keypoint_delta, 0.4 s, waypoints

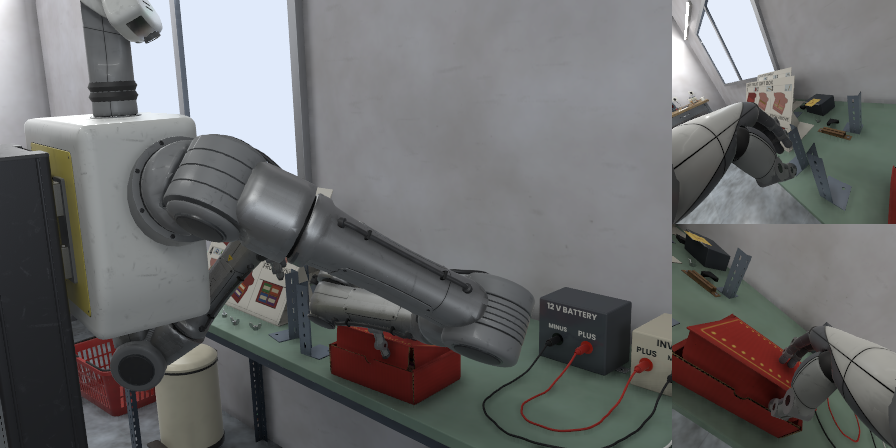R 90 515 1266, 12 99 12, 70 -17 70, 59, tips 13 15 134, 26 89 135, 7 92 136, -11 43 71. L -140 404 1429, 28 91 29, 14 26 -96, 24, tips 15 -31 135, 25 -71 135, 7 -71 135, -11 -43 71. Base. Camera 613, -1 22 98, 100 5 0

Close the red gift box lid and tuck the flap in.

R503504502506497506486505485t500501501i500501500m499492499r500501500 L500500500t500500500r500500499 B500500500
